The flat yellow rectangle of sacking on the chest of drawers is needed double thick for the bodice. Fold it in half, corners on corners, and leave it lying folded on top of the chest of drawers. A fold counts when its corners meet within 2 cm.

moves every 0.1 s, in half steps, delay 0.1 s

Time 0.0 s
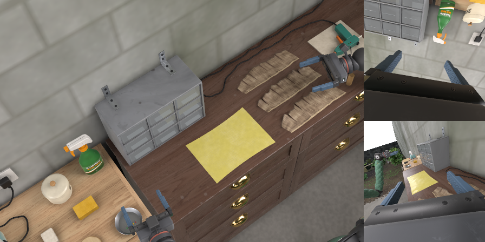C559 R580872510403507475475504597110e736940518 L435861393454507589411496454110e507960290

R503498499 L503496499
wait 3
R503498499e499498494 L503498499e506498502
Re501496491 Le511496502
Re501494491 Le512494501
Re501494491 Le512494501
Re504492491 Le513494502
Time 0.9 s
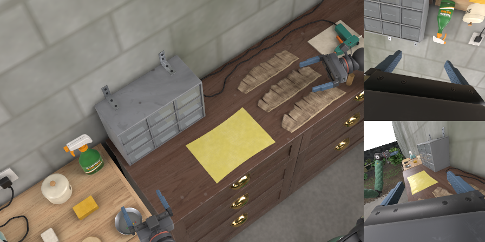C559 R580872510403507475475504597110e737939517 L435861393454507589411496454110e509959290

Re504492491 Le515492503
Re503490488 Le515492503
R503500499e504488486 Le518490502
Re506486484 Le521488502
Re506486484 Le523488501
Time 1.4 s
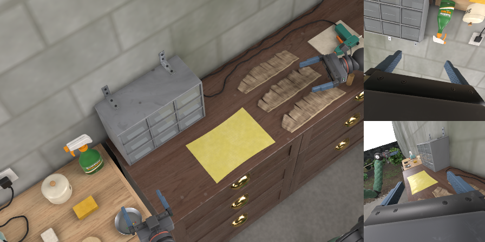C559 R580872510403507475475504597110e739936514 L435861393454507589411496454110e513957290

Re506486484 Le523486501
Re506484484 Le523484501
Re507480483 L503498499e528482502
Re506480480 Le529482503
Re506480480 Le529480503
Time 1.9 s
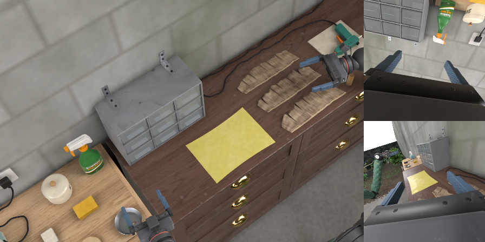C559 R580872510403507475475504597110e742931509 L435861393454507589411496454110e520953290

Re506480480 Le528480502
Re506478480 Le528478502
Re504478479 Le529478503
Re504478479 Le528476502
Re504478479 Le528474502
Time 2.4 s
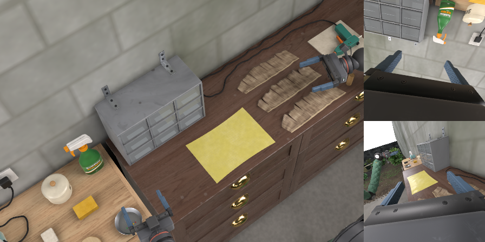C559 R580872510403507475475504597110e744924504 L435861393454507589411496454110e529948290

Re503476481 Le528474502
Re503476481 Le528474502
Re502478479 Le527474503
Re502478479 Le527472503
Re502476479 Le527470503
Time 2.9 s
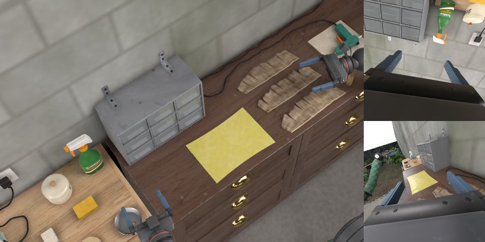C559 R580872510403507475475504597110e746918498 L436861393454507589411496454110e537941290

Re502476479 Le528470502
Re501476481 Le525470502
Re499476480 Le524470504
Re499476480 Le524470504
Re499476480 Le522468503
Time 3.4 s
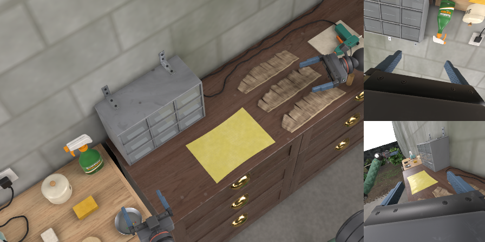C559 R580872510403507475475504597110e748911492 L435861393454507589411496454110e545933290

Re499476480 Le522468503
Re496476481 Le522468503
Re497476479 Le521466504
Re497476479 Le521466504
Re496476481 Le521466504
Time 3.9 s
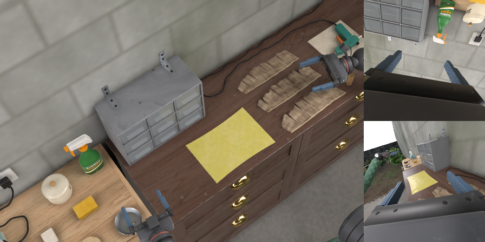C559 R581872510403507475475504597110e748904486 L435861393454507589411496454110e552924290

Re496476481 Le519466503
Re496476481 Le518466505
Re495476479 L503496499e517466507
Re493476481 Le517466507
Re494478484 Le516470506
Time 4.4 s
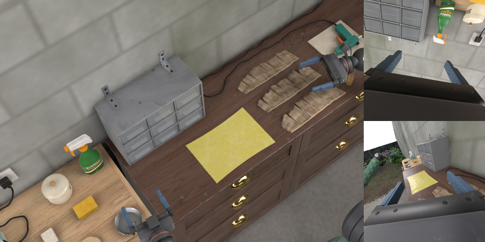C559 R581872510403507475475504597110e748897481 L436861393454507589411496454110e558915291

R503496499e494480487 Le511474505
Re493484488 Le508478506
Re494486491 Le507480504
Re494486491 Le507482504
Re493488493 L501494498e504482505
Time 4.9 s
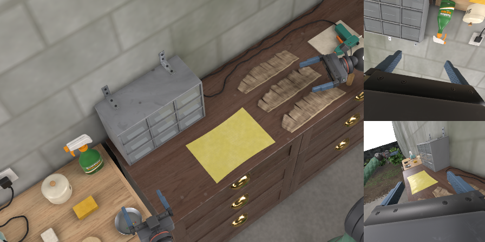C559 R581872510403507475475504597110e748892476 L436861393454507589411496454110e563909291

Re494490494 Le504486505
L503496499
Re495494497 Le502490504
hold
hold
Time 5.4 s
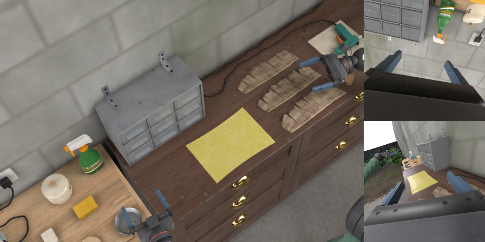C559 R581872510403507475475504597110e748889474 L436861393454507589411496454110e564905292

hold
hold
hold
R486502496501498498500 L514496507512504486496
R471508490503498495495 L529498517526506472490
R456516487504496491500 L541500525536510457500
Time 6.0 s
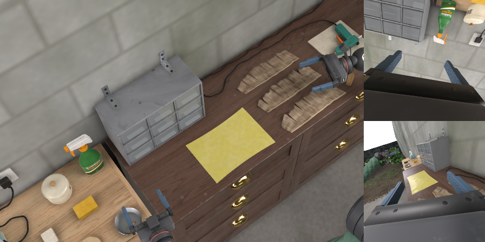C559 R579873510404508474475504597110e746889475 L437861394455506589411501455110e565905293

R447520486505496489491 L550500529544514445493
R443522484506496487500 L555502525547514437500
R446522483506496487497 L554504520546514435493e552516545
R451520484506494487500 L552504516545516434500
R451522484506494487496 L552506513544516431494
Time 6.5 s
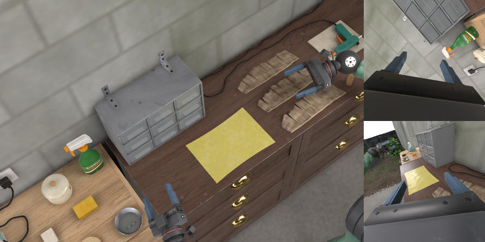C559 R565879506406518472472502596098e735888483 L449862401465491593423559476086e577910302

R452522485506496487500 L551510510542516430500
R454520486507496490497 L550512507541516429493
R457520488507494490500 L547514505539518427500e549504509
R460522488506494487496 L544516503538516429494e547502505
R462518489506496487500 L542520502536516428500e547498495
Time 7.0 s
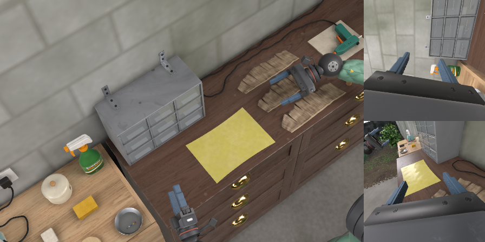C559 R552885503410530468467500594091e722888490 L462866403467477592476596516073e592912306

R465520488505496489497 L543522500536516425494e544494484
R466520487505496489500 L540524501534518424500e541492479
R467520488506496487497 L539528500532516423493e536488471
R469520489506496487500 L539532502532516423500
R471518490505494489496 L537536503531514425494
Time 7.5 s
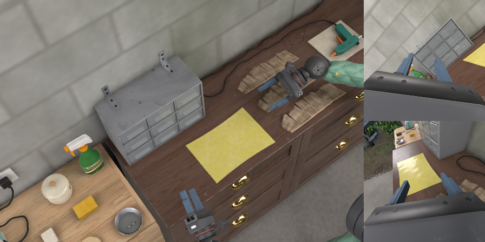C559 R542892500415541466463500593081e711887494 L473873404462472588545578544054e605910302

R475518491505494489500 L535538505530514424500
R477516492507496490497 L535540505528514422494e508476441
R479518491505496489500 L537542506528512422500e501474438
R481518492506496487497 L538544508528512422494e487470429
R483518493506496487500 L537548510526510421500e473466422
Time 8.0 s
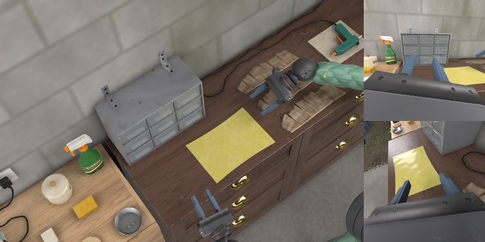C559 R535897498422551465459499591074e701886497 L482884406454478586586515549042e611904287

R483518493507496490500 L537552510525510420500e459462417
R484516494504496491500 L537552513524508425500e445460420
R488516492505494489500 L539552514524508422500e433458424
R491516496505494489500 L541554518522506421500e424458430
R492516494505496489500 L542554521520504420497e418460440
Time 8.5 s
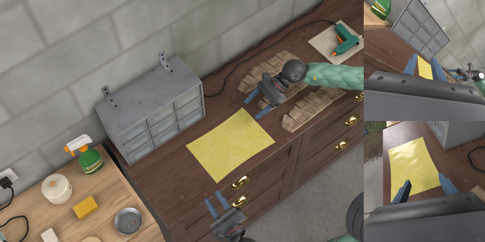C559 R530903496429560464455499589071e693884500 L492898409451493587573443537036e602894267

R493516496505496489500 L542554523519504421497
R495516497507496490500 L544554525518502423500
R498514496506496492500 L542550523513500430500
R501512496504496491500 L539542524512500436500
R501508498503498492500 L533532520510500449500
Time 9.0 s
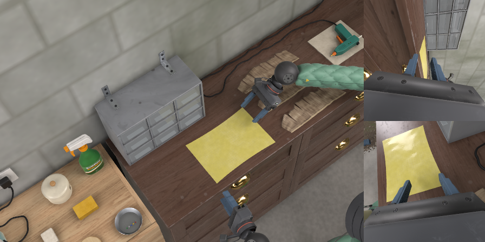C559 R528908495436569465451500587071e688882502 L502913415454513588516404522033e583886256

R501504498503498495500 L523522513506500466500
R503502499 L514512507503500481500
hold
hold
hold
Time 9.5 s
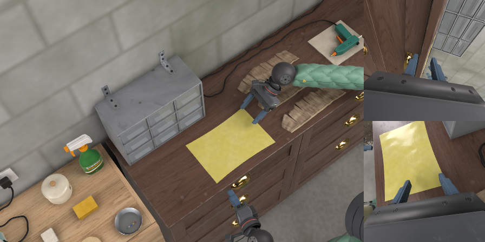C559 R528910495440572465450500586071e686881503 L507919418458521589488402517033e576884255

hold
R503496499 L501496498
R503494499 L503492499
R504494501
hold
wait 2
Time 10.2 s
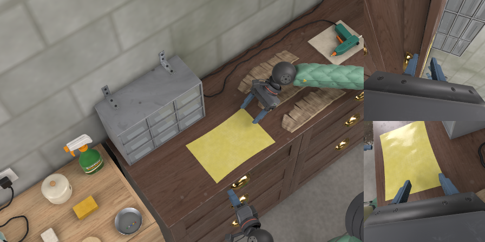C559 R528909495440572465450500586071e686881503 L507918418459521589488402517033e575883254

R503516499
R504536501 L501498503
R504538501 L501498506
R506528499 L500496507500500500496
R511514488 L499496509
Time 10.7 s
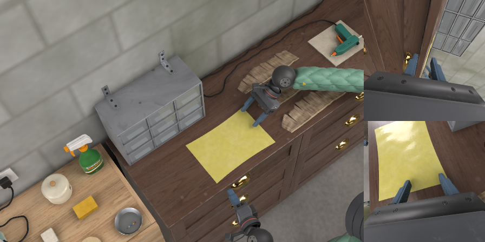C559 R528916495440572465450500586071e687882502 L507918419459521589488402517033e575884255

R522510474500500500497 L499496509500500500493
R535510456 L501496510
R543510442501498498500e535518480 L501496510
R541510443 L501498510
R535510449 L499498509
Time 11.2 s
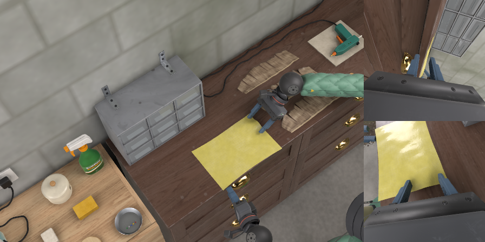C559 R535916486439571465449500586067e693885499 L506918422459521589488402517026e573885257

R528510461501498498500
R522510471 L499496504
R515510481501498498503
hold
L503496499
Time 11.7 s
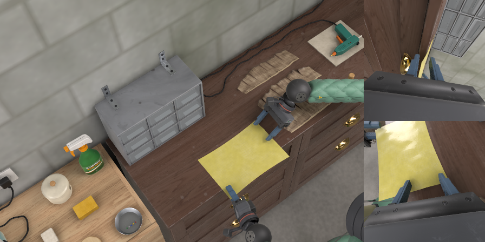C559 R540916479440571464449500586070e698886497 L506918423459521589488402517026e572886258

R503510495501500498497
hold
hold
L503496499500500500474
hold
hold
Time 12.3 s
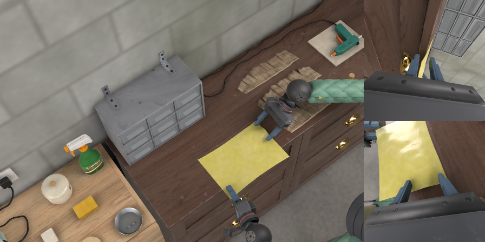C559 R540916479439571464449500586067e699886497 L506918423459521589488402517026e572886258

hold
R502510497501498498503
hold
R502508497 L502490501497502508500
R502504497 L502474501492504519500
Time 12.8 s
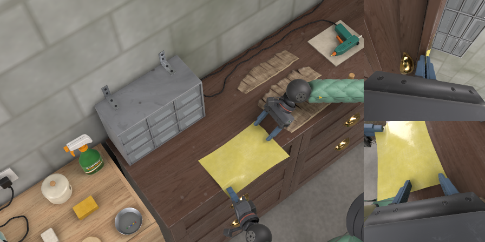C559 R540916479440571464449500586070e698886497 L506918423459521589488402517002e572886258

R502502497 L503458502486506532500
L508448503481508543500
R504502498501500498497 L511446505479508546500
L513448506480508544500
L511462505485506533500
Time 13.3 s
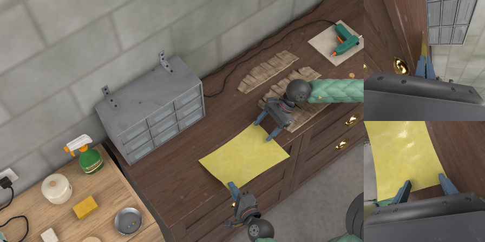C559 R540916479440572464449500586070e698886497 L507907424457520588522408532002e564881255

L506480502493502517500
hold
hold
hold
R501502498500500500503
hold
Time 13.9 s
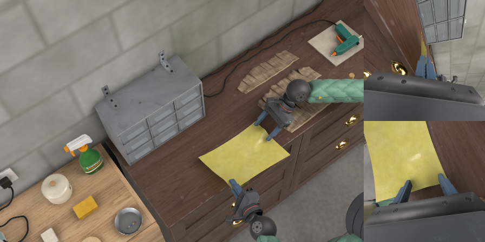C559 R540916479440572464449500586067e698886497 L508903425456519588532412535002e560879254

hold
L507482504492502516500
R503502499501500498497 L512464511486504532500
R499502502 L518454517481504543500
R497502505 L520452521477504549500e431486516
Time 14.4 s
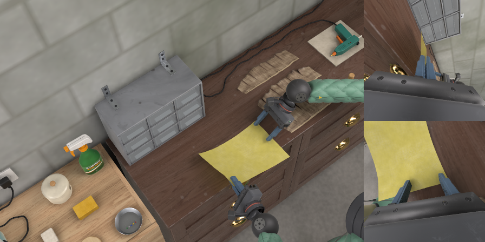C559 R540916479440572464449500586070e698886497 L509899426455519587546421540002e556878254

R496502509500500500509 L523450527474504553500e420486526
R494502513 L524452533474502553500e419492538
R491502513 L523456537473502552500e417496548
R491502513 L525458541469502549500e415498559
R492502516 L527462542466500547500e422506570
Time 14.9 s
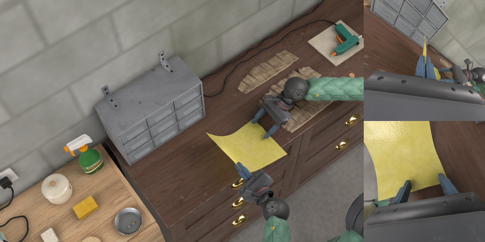C559 R538916482440571464449500586069e696886498 L515887435449516584576463554002e538876261

R491502518 L529466543467500545500e440516575
R491502518 L530472544466500547500e455526581
R491502518 L533476548466500547500e468532584
R491502518 L536482551466500547500e479538589
R489502517 L536488551466500547500
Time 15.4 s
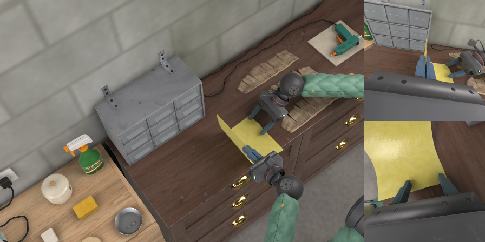C559 R534916487440571464449500586069e693885499 L522880447440518578580515558002e524880281

R489502517 L537496549465500549500
R490502515 L538502547465500549500
R492502512 L539508543466500547500e499530577
R494502508 L538512540464502546500e497526573
R497502508 L538518537464502543500e500522568
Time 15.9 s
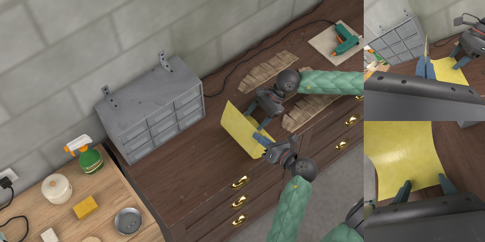C559 R532916491440571464449500586069e690884500 L532881459433514573562564545002e523890302

R498502506 L539526536459502543500e503522567
L539536531457502539500e503516560
L538548526457504536500e503514553
L534560521457506536500e502510544
L528568519455506535500e499508540
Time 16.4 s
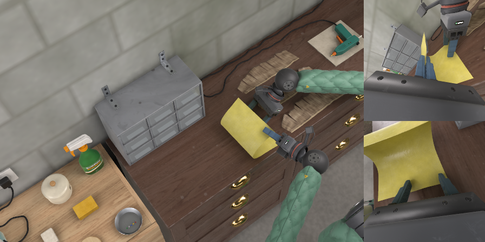C559 R531916492440571464449500586070e689883501 L541891468430515569533593513002e524895317

L522576514456508530500e498504532
L515576510459508521500e496502524
L509570501468506505500e500502514
L504558498477502494500e503504509
L503538499488500492500e503504507
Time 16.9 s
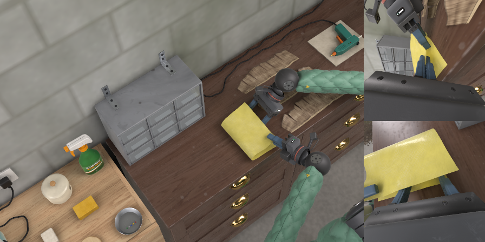C559 R531916492440571464449500586070e689883501 L545911471430526567515596478002e524897324

R502500501 L503524499
R507494504
R517484511 L501502498
R532468521
R545454530
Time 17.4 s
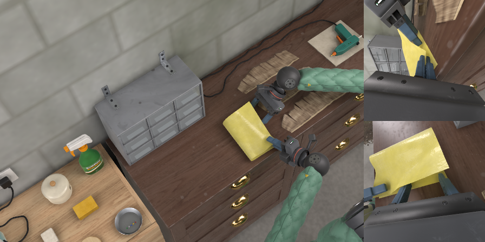C559 R533914494440572464449500586069e691883501 L546915471431530566518595475002e525897324

R545446530
R531448518500500500500
R516466508
R506486502
hold
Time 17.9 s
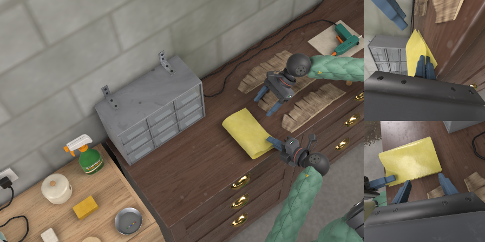C559 R541904499440572464449500586069e699878507 L546915471431530566518595475002e525897323

hold
hold
R480502472500498500510
R460508449
R454526450500498500500
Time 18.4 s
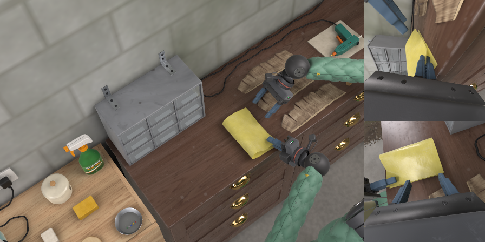C559 R538904495440572464448500586069e697878506 L546915471431530566518595475002e525897324

R465542467
R477546480e473522475
R491542492e484518477 L501500498
R499532494 L503492499
R503520499 L503484499497500501512
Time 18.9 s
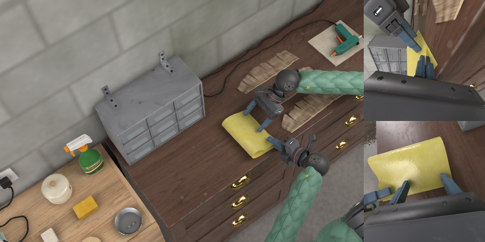C559 R531915489441572463448500585080e689884500 L546915471431530566518595475002e525897324

R503508499 L501484498500500500500
hold
hold
R501510498501500498500 L503496499
L511492491
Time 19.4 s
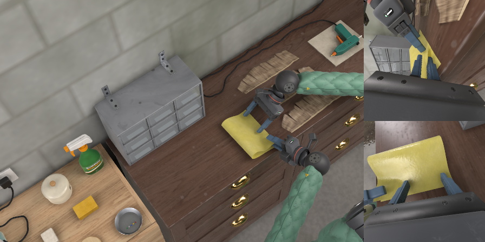C559 R531916489440571463448500585079e689884500 L546913471431530566518595475014e525897324

L523486480
L544486460
L556484446498500499500e516506472
L540474452493506486500e495492472
L510460471488512471505e468478479
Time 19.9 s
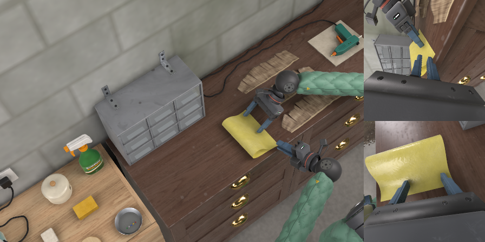C559 R531916489440571463448500585079e689884500 L555910462432533566520594473014e528898319

L490454486485516461500e448466487
L483452493483516457514e437458497
L474452499481518453500
R503510499 L468460508480518455511
L461466515480518455500
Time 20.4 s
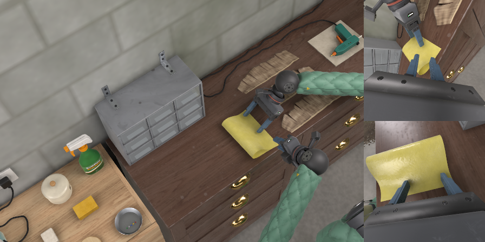C559 R531916489440571463447500585079e689884500 L551899459460563566547576455037e515888315

L457470522481520453509
L453478527481518453500
L453486531481518453500
L452496535481518453500
L454506539481518453500
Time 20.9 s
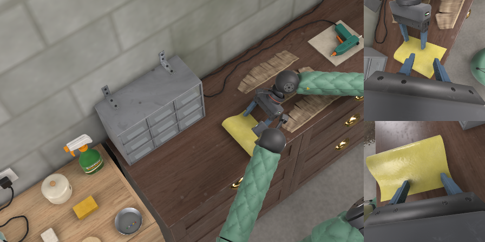C559 R531916489440571463448500585079e690884500 L539893466502583556563543435048e496873319

L456518540481518453500
L462526539482518454503
L469530535485516458500
L478534526486514467500
L480548508492508480500
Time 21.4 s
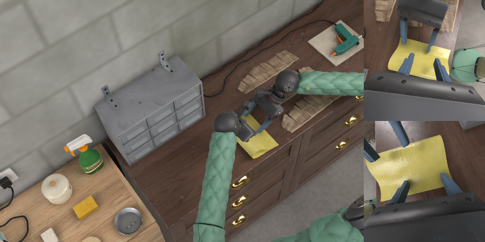C559 R531916489440571463447500585079e690884500 L528900476543582539561505421051e489867329

L479556491
L474554478
R501510498 L468544472
L464530471501500503497
L465518474
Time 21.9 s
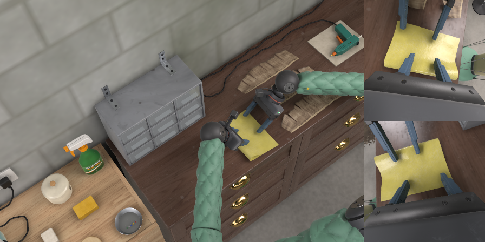C559 R531916489440571463448500585079e690884500 L520913472549580536559500420051e491869327

L475512481
R503508499 L486510488500500500532
L494504494
L499500497500500500540
L501500498499500502540
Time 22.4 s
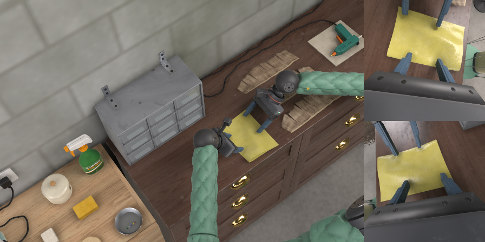C559 R531916489440571463447500585079e690884500 L515916469549580536559500419073e490867323

L503502499499500502526
hold
L506504499500500500500
hold
hold
